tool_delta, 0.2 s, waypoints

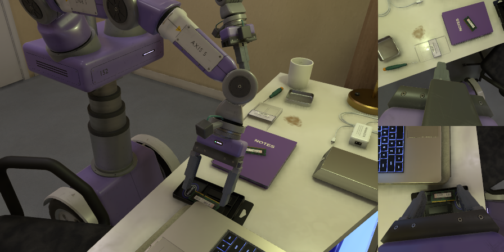R 42 468 480, -29 86 -41, -87 -6 48, 75. L 173 367 900, 23 86 -45, -89 0 -46, 0. Camera 512, 1 54 84, 100 -1 0

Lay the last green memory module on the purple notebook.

R500500501500500500500 L500500500500500500501
